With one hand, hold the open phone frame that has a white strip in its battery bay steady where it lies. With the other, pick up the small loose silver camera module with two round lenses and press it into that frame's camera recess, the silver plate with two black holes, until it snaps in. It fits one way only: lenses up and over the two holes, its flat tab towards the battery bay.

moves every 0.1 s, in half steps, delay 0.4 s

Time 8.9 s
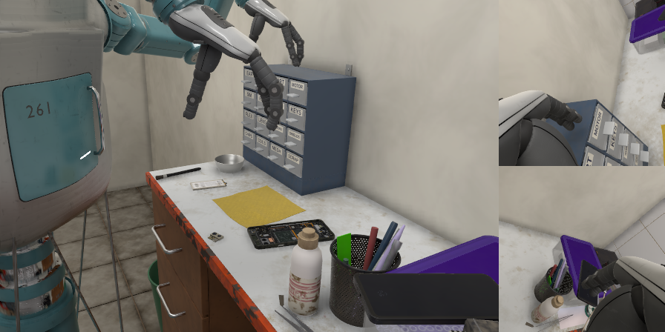C520 R495529379500600500596500471096t515488623i521606624m504606625e444484317 L514521483500600500404500528096t515512623i521394624m504394625e462516541

hold
Rm500498500
Ri498500500m500481499
Ri496500500m500456485
Ri495500500m501444462
Rm502457456
Ri498500500m502480467
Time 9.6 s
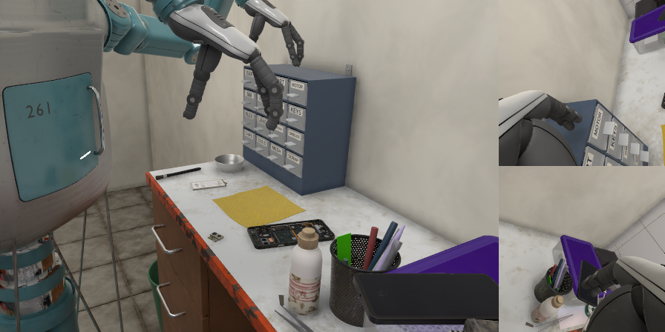C520 R495529379500600500596500471096t515488623i521606624m504605625e444484317 L514521483500600500404500528096t515512623i521394624m504394625e462516541

hold
Rm501498493
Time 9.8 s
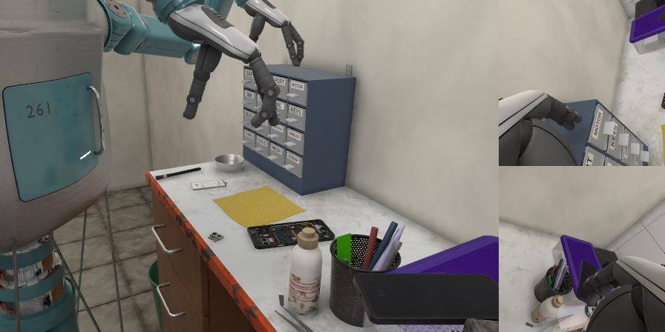C520 R495529379500600500596500471087t515488623i519605624m504575619e444484317 L514521483500600500404500528096t515512623i521394624m504394625e462516541

Ri499499500m500500495 Lm500501500
Rt500506501i499494501 L501484498t500494501i500506501m500506500e506488499
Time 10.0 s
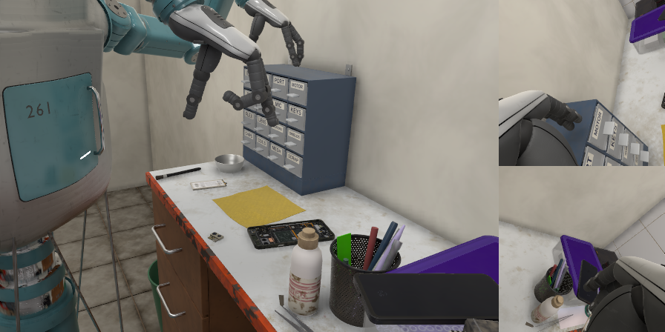C520 R495529379500600500596500471072t515488623i516604624m505546586e444484317 L514521483500600500404500528096t515512623i521394624m504394625e462516541

Rt500511501i499489501 L502458494t500489501i500511501m500512500e520472492
Rt500512501i500486499 L509444475t500489501i500512501m500512500e549472470
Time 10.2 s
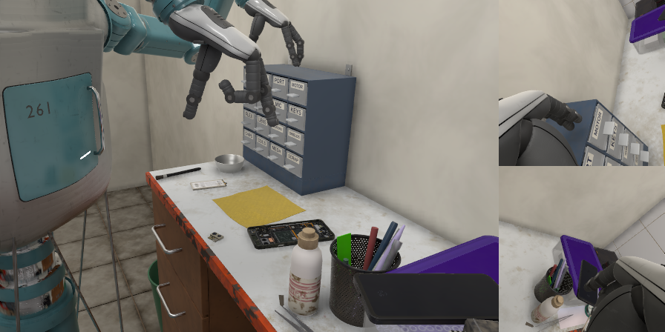C520 R495529379500600500596500471071t515488623i516605624m506543579e444484317 L514521483500600500404500528096t515512623i521394624m504394625e462516541

Rt500511499i500487493 L522444445t500487500i500512500m500512500e574470446
R499506509500502500500t500510494i500487486 L531468417499504497500t500488500i500511500m500512500e569468443
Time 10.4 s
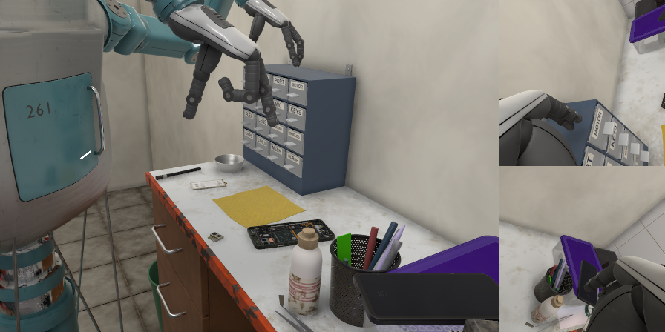C520 R495529379500600500596500471071t515488623i515604624m506543575e444484317 L514521483500600500404500528096t515512623i521394624m504394625e462516541

R495516526499506502500t500512486i501488484 L535506401501512491500t500488500i500511500m500512500e550476449
R487534544497510501500t500512484i501490489 L536544399502522487500t500487500i500511500m500512500e534508463
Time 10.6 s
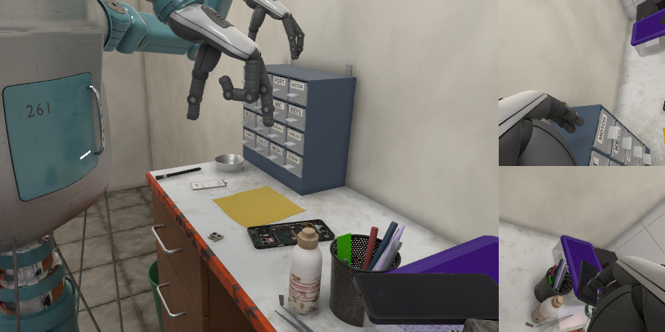C520 R495529379500600500596500471059t515496624i515596625m506544574e444484317 L514515482500600500404500528087t515504624i521403626m504402625e464513540

R486552558497512501500t501510487i502491495 L535570403499530483500t500489500i500511500m500512500
R485568562496516502500i500497499 L532588408498532482500t500490500i500512500m500512500
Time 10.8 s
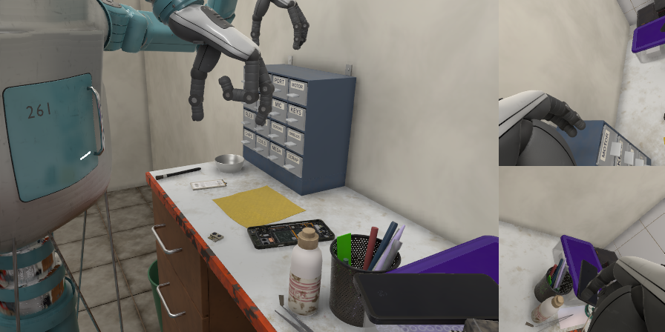C520 R495529379500600500596500471048t515502624i515586621m506544574e444484317 L517510475500600500404500529073t515497624i521410626m504409625e471510535

R485576562494518501500i500497500 L529594416497534479500t500491500i500513500m500512500e503566478
R484582561494518501500t500505499 L525598423495536478500t500491500i500506500m500505500
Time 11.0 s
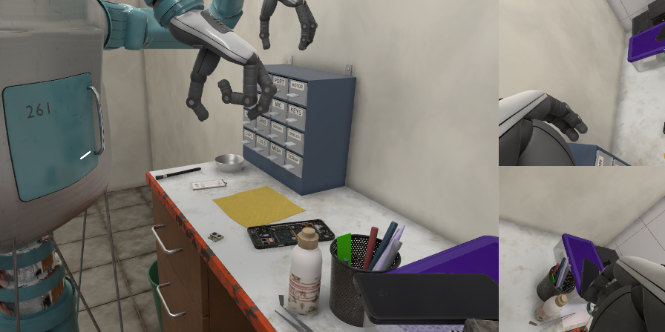C520 R495531382500600499595500469035t516511616i516578610m506544574e446484320 L521512464503600501406503534059t515490624i521417626m504417625e477507529

R486586558496518502500t500503500i501496499m500500499 L523604429494536479500t500496500i500505500m500505500
R489590553496518502500t500501500i500499500m500500501 L522612438493534481500t500495499i500505499m500503499
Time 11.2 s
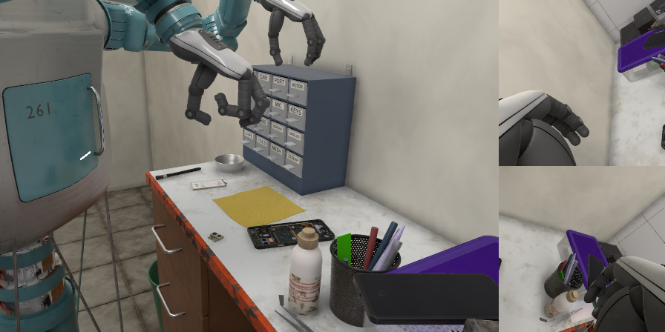C520 R493536387499600499594500465028t516515609i516575608m506544574e450486326 L524518456508600501409507542048t515485624i521422626m504422625e480510525

R489590550496518502500t500499500i500498499m500499500e520572571 L519616446492534480500t500499500i500502500m500502500
R490590548496516502500t500506499i501494498m500500498e510602564 L516618453491534482500t500496499i500504499m500501499
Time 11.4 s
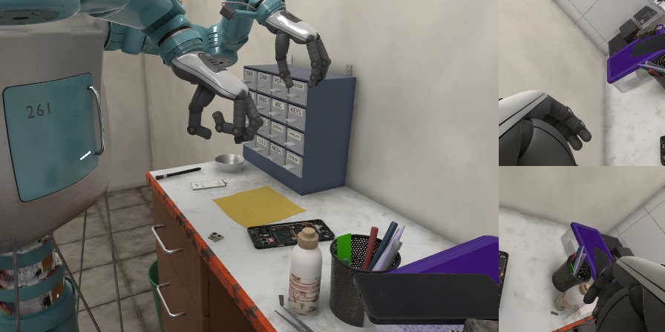C520 R492544393498600497591500459025t517518606i517573608m506544574e455489334 L527527447515599499416513552035t515480624i521429626m504429625e481517522

R490592544496516502500t500501500i500501500m500500499e498620561 L515622459491530485500t501488497i500508498m500504499
R491592539496518502500t500504499i500498499m500500499e489606557 L512620467495522489500t500499500i500501500m500501500
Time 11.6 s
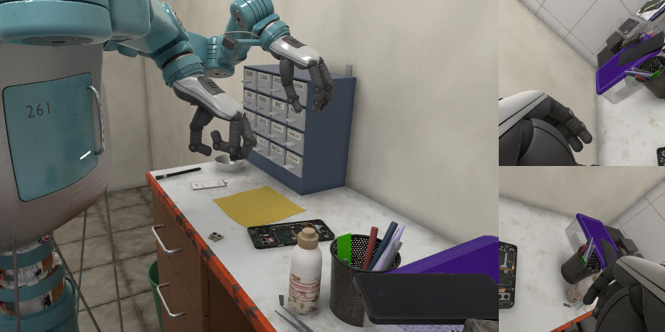C520 R490555401497600495587500451021t516521606i517571607m506544574e459494342 L531541437523597494427521565027t515475624i521433626m504433625e480524521

R491584532496516502500t500499501i499504502m500500502e482590553 L509612475497510493500t500493499i500503499m500503500
R493572524497512501500m500500501e481570540 L505596484t499505502i500494501m500498501
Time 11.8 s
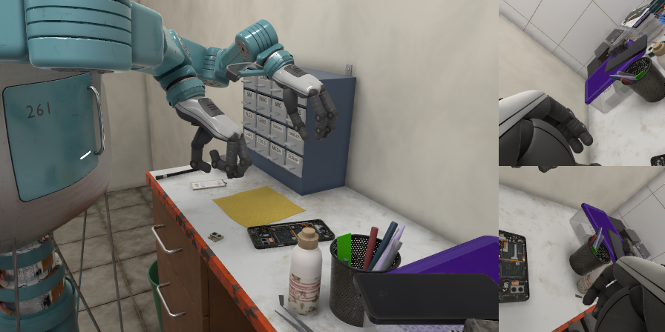C520 R489565406496600493584500446021t516520606i517570607m506543574e461501350 L533553431528595488437528572024t515473624i521435625m504434625e478530520

R496560517500506500500e482552527 L501580491
R498546511500502500500i500501500e485540516 L501560496
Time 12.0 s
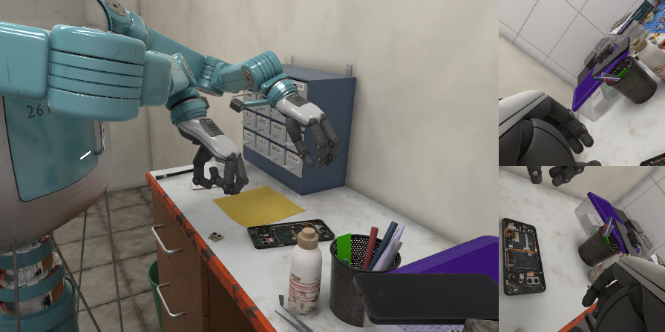C520 R488573410494600492581500442016t516524606i517567606m506543573e461514357 L534562428530594484444531577019t515470623i521438625m504435625e475536519

R498532506e487530508 L501540498
R499518502e492518504 L500522500
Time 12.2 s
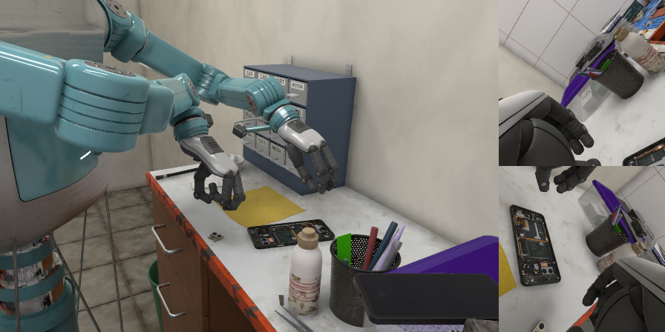C520 R487582413493599491577500437017t516524606i517569607m506543573e459523363 L535574425532593481448533579016t516468623i521439625m504436625e474541517

R500508500 L501510503
R500502500
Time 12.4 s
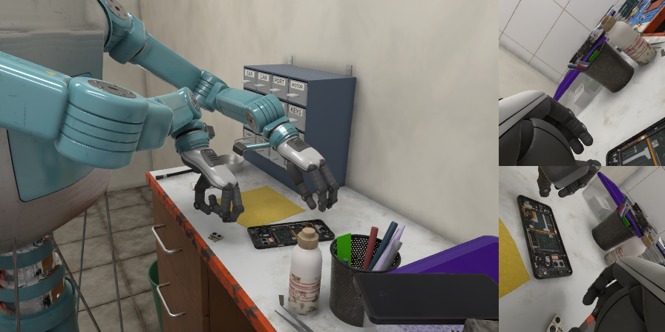C520 R486589415492599491576500434019t516523607i517571608m506543574e457529366 L536583424532593481448534579019t515469624i521436625m504435625e472545515

L500500500
hold
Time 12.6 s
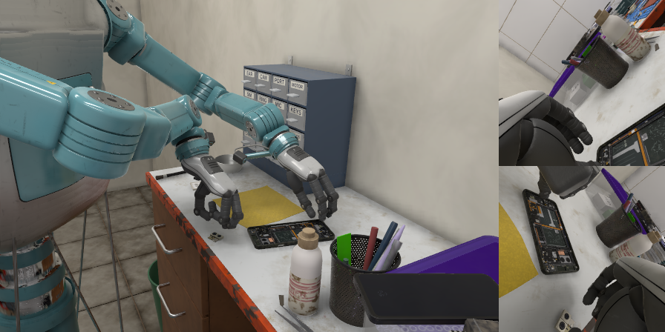C520 R486593416492599491575500434019t516523607i517571608m506543574e456533367 L536588423532593481448534579021t515471625i521435625m504435625e471547514

R500506500 L501504498
R500516500 L504514498
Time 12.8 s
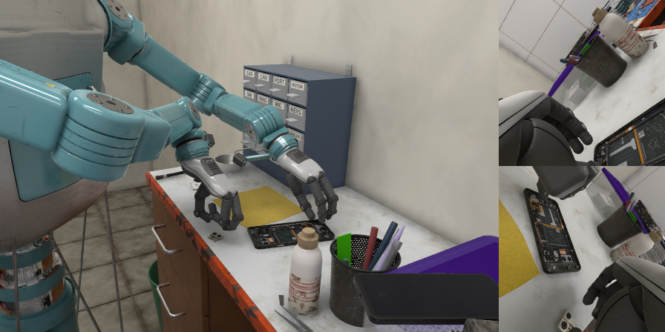C520 R486593416492599491576500434019t516523607i517571608m506543574e455533367 L536589424532593481448534579022t515471625i521435625m504435625e471547514

R500516500500498500500 L507520497
R501512498 L507518497
R501506498 L504512498
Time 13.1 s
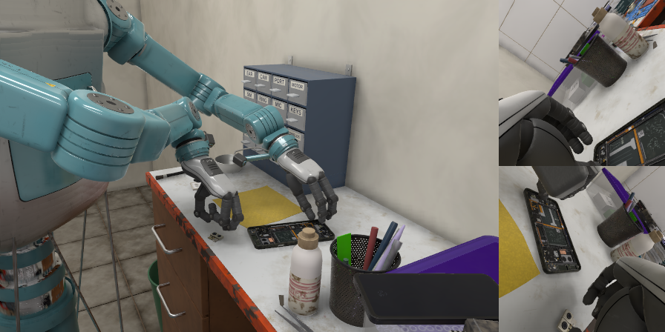C520 R486593416492599491576500434019t516523607i517571608m506543574e455533367 L536589423532593481448534579022t515471625i521435625m504435625e471547514

R500504500 L503510499
R500504500 Lt501501500
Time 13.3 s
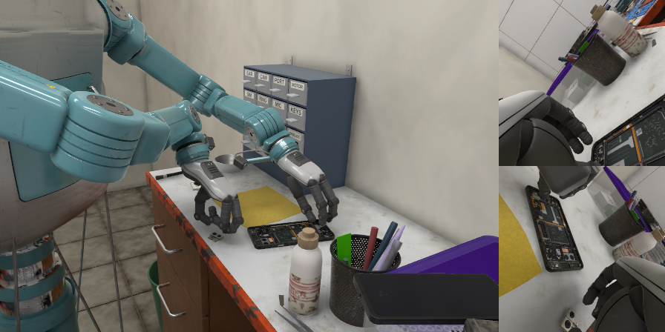C520 R486595416492599491575500434019t516523607i517571608m506543574e455534367 L536590423532593481448534579022t515471625i521435625m504435625e471547513

R501506498 Lt501502500
L500506500t501503500
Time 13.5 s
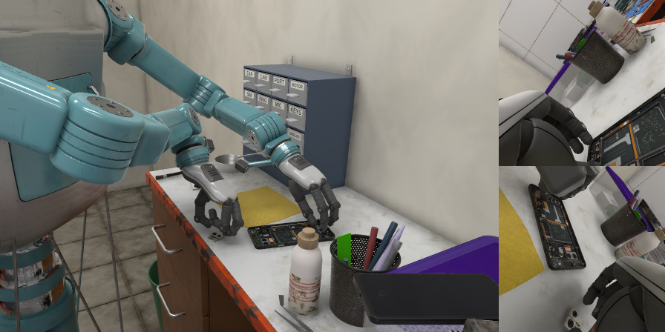C520 R486596416492599491576500435019t516523607i517571608m506543574e455534367 L537592423532593481448534579022t515471624i521435625m504435625e471548512

R502502501
Lt501504501
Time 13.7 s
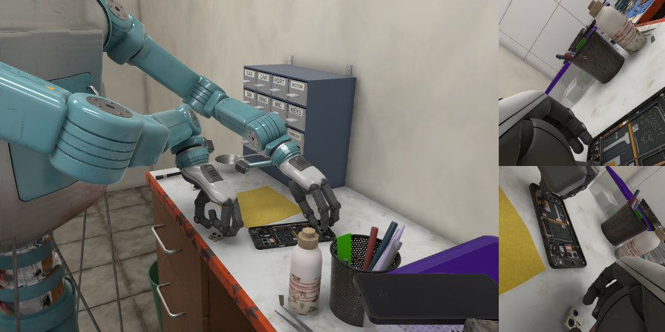C520 R486597416492599491576500435019t516523607i517571608m506543574e455535367 L537593423532593481448534579020t514470624i521435625m504435625e471548512

L499506502
hold
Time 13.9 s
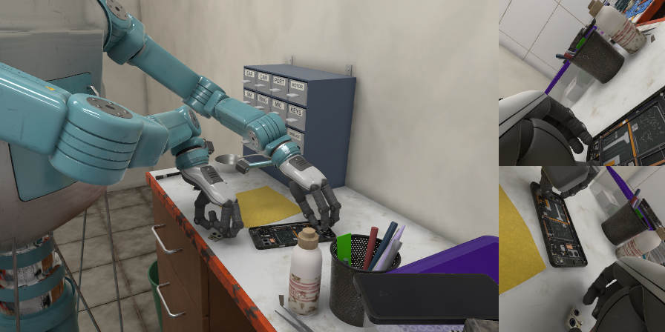C520 R486597416492599491576500435019t516523607i517571608m506543574e455535367 L537593423532593481448534579020t515470624i521435625m504435625e471548512

Lt502504501
R500502500 Lt502505501
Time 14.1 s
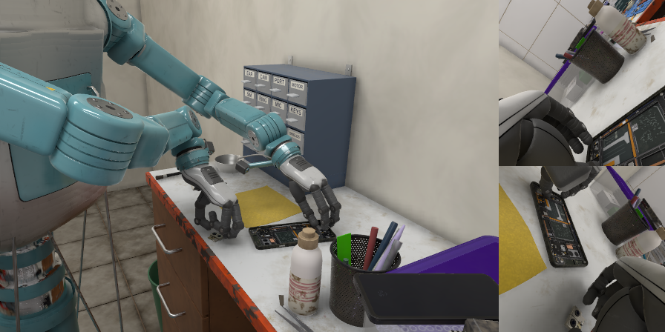C520 R486597416492599491576500435019t516523607i517571608m506543574e455535367 L537593423532593481448534579021t515470624i521435625m504435625e471548512

R500504500
R500504500
R500504500 Lt502506502
hold
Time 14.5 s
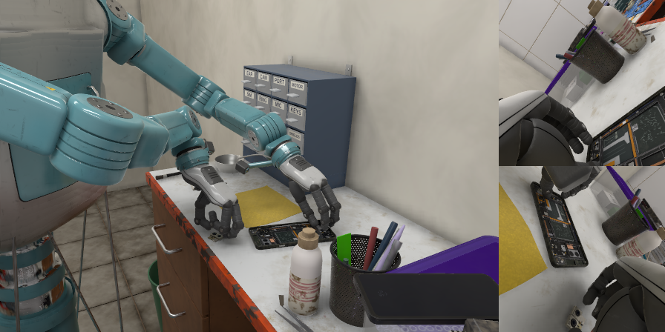C520 R486597416492599491576500435019t516523607i517571608m506543574e455535367 L537593423532593481448534579021t515470624i521435625m504435625e471548512

hold
hold
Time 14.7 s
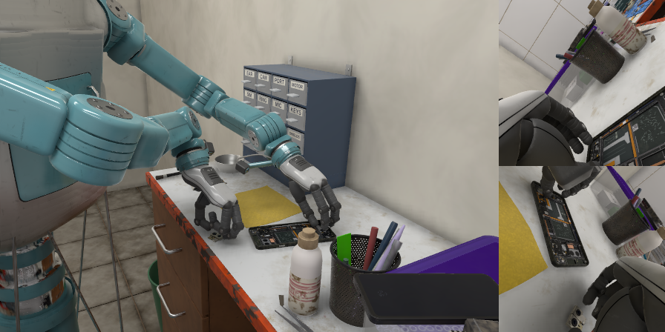C520 R486598416492599491576500435019t516523607i517571608m506543574e455535367 L537593423532593481449534579021t515471624i521435625m504435625e471548512

Lt502506501
Lt502507501
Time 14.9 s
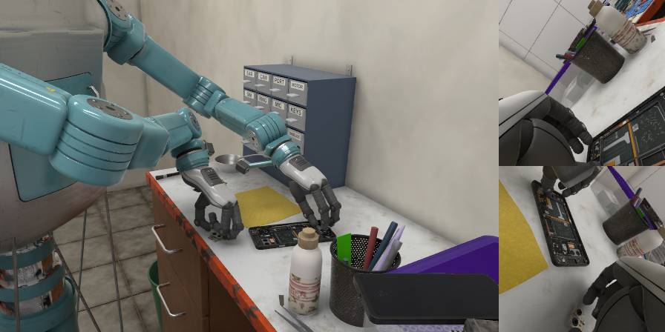C520 R486598416492599491576500435019t516523607i517571608m506543574e455535367 L537593423532593481449534579021t515471624i521435625m504435625e471548512

R500502500
R500504500
R500504500
R502504501 Lt502507501
hold
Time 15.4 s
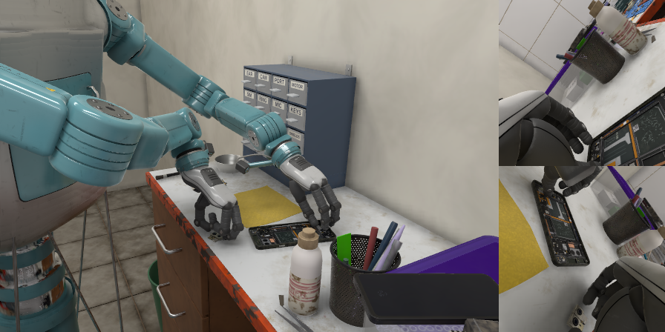C520 R486598416492599491576500435019t516523607i517571608m506543574e455535367 L537592423533593481449534579021t515471624i521435625m504435625e471548512

R500500500
hold
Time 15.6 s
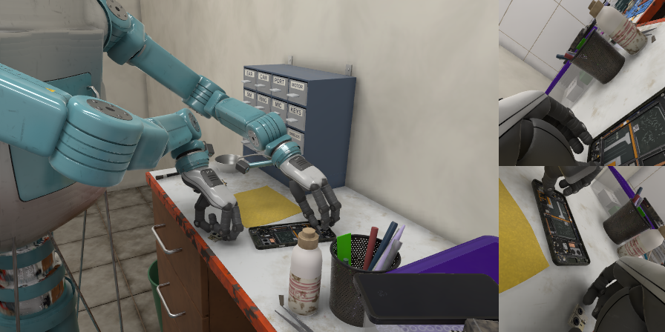C520 R486599416492599491576500435019t516523607i517571608m506543574e454535367 L537592423533593481449534579022t515471624i521435625m504435625e471548512

R501500498
hold
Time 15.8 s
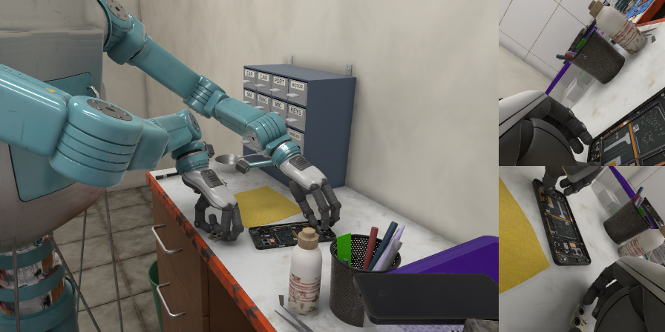C520 R486599416492599491576500435019t516523607i517571608m506543574e454536368 L537592423533593481449534579022t515472624i521435625m504435625e471548512

R500504500
hold
R502504501
Lt501505501
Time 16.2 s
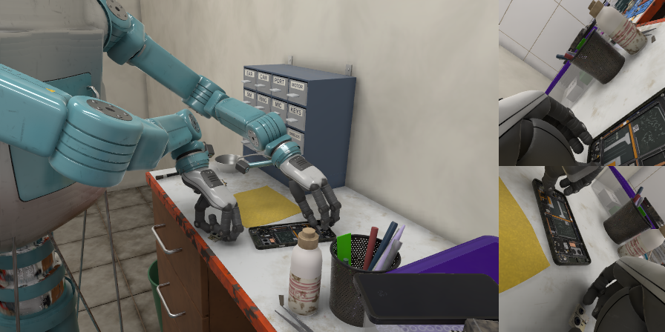C520 R486599416492599491576500435019t516523607i517571608m506543574e454536368 L537592423533593481449534579023t516473625i521435625m504435625e471548512

R500502500
hold
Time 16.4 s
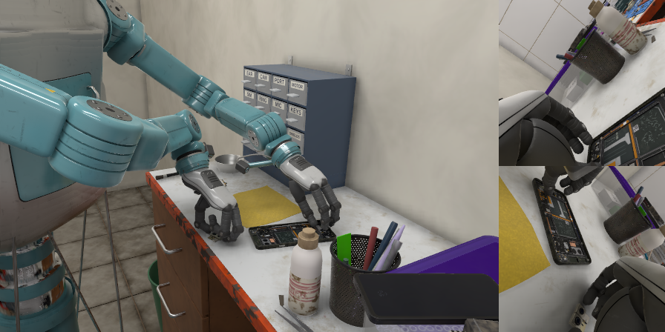C520 R486599416492599491576500435019t516523607i517571608m506543574e454536368 L537592423533593481449534579023t516473625i521435625m504435625e471548512

hold
Rt501505500i500495501
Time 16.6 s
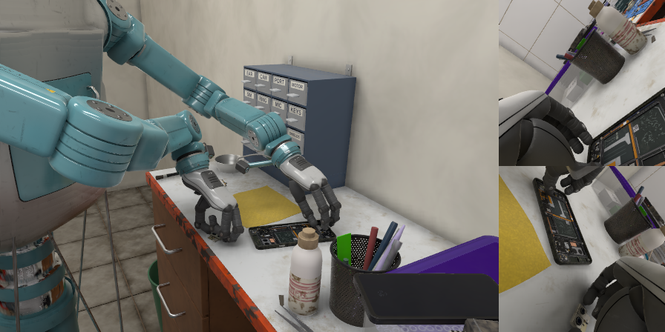C520 R486600416492599491576500435019t516523607i517571607m506543574e454536368 L537592423533593481449534579023t516473625i521435625m504435625e471548512

R499500497e496508495
Ri501495500e496510495 Lt500505501
Ri501495500
Rt500501500i501495500
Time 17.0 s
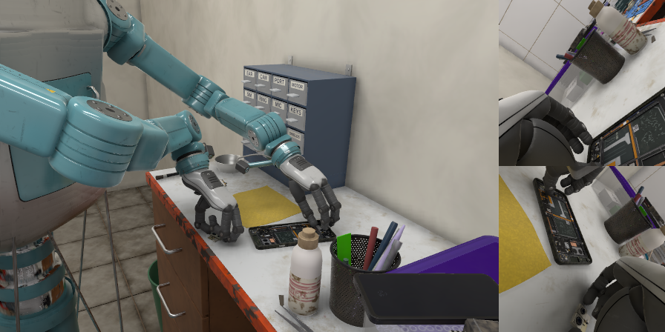C520 R486600416492599491576500435019t516523607i517571607m506543574e454536368 L537592423532593481449534579023t515472625i521435625m504435625e471548512

Rt500502500i500495500
Rt500499499i500499499 Lt501504500
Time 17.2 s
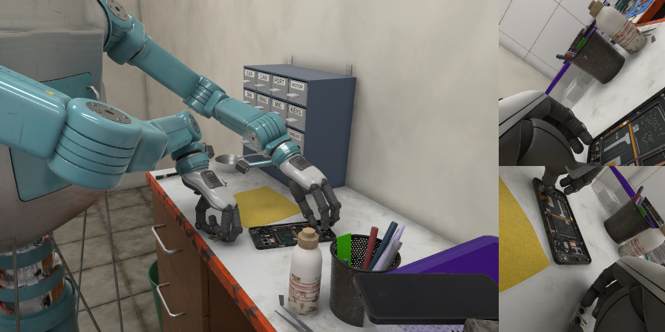C520 R486599416492599491576500435013t517527607i517567608m506543574e454536367 L537592423532593481449534579023t515472625i521435625m504435625e471548512

Rt500502498i500498498m500500498
Rm500500497
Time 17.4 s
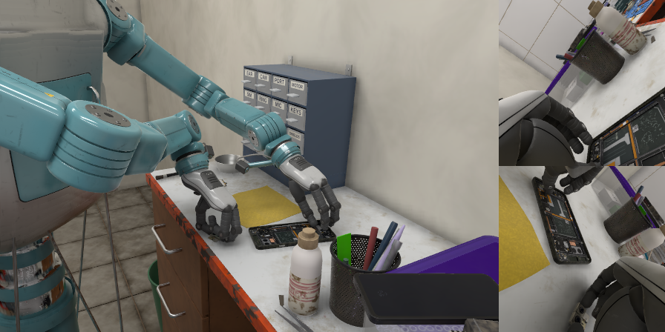C520 R486599416492599491576500435012t517528607i518566608m506543574e454537367 L537592423532593481449534579023t515472625i521435625m504435625e471548512

Rt501504499i501496499m500500497
Ri501495499m500500497
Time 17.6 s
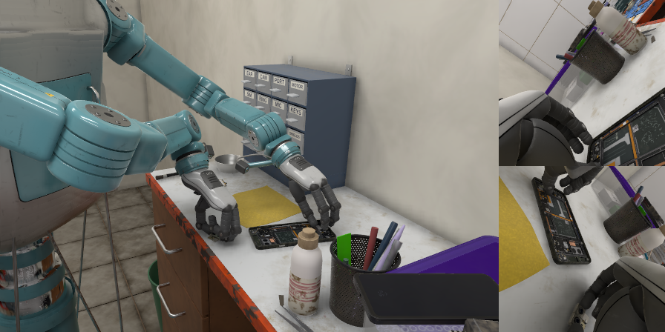C520 R486599416492599491576500435011t517527607i518564608m506543574e454537367 L537592423532593481449534579023t515472625i521435625m504435625e471548512

Rt500504498i501494498m500500497 Lt500504501
R502500501t500505498m500500497 L502508501
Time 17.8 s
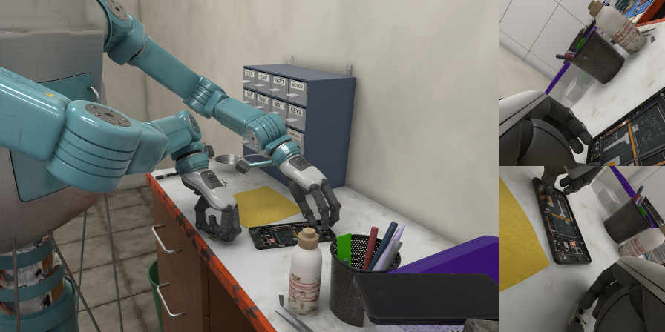C520 R486599416492599491576500435011t517527606i518564607m506543573e454537367 L537593423532593481448534579023t515472624i521435625m504435625e471548512

R502498501 Lt500504502
R501492498i501493497m500500497
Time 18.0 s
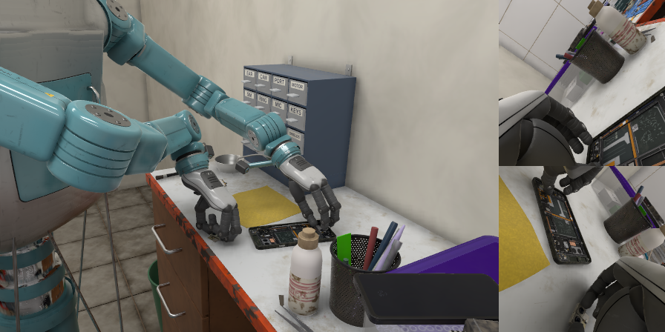C520 R486599416492599491576500435011t517528606i518564607m506543571e454537367 L537593423532593481448534579023t515472624i521435625m504435625e471548512

R501486498506504499500
R502482497513510499500
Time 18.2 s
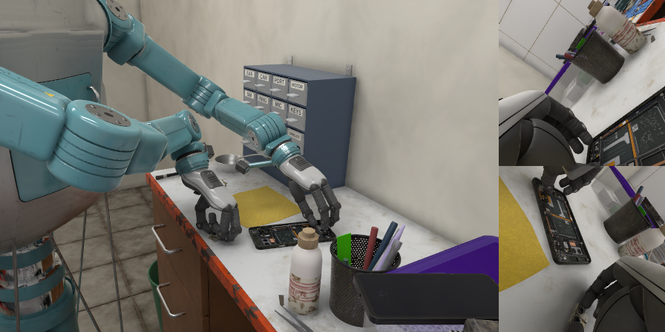C520 R486599416492599491576500435011t518528606i518564608m506543569e454537367 L537593423532593481448534579023t515472624i521435625m504435625e471548512

R503480492527524496500m500500497 L499510502
R502480489542538492500 L499508502
